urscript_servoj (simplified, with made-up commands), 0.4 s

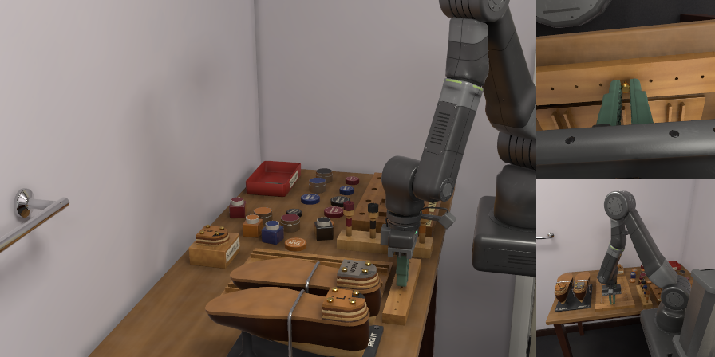R joints -59 43 113 0 24 59, 303 275 45, 0 0 -100, 0 100 0, 9. Torso joints 489. Base. Camera 128 1652 783, 30 -89 -35, -95 -30 -4
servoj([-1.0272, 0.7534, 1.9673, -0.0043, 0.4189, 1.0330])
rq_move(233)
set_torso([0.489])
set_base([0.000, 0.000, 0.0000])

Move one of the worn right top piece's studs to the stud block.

servoj([-1.0271, 0.7548, 1.9664, -0.0048, 0.4190, 1.0332])
rq_move(199)
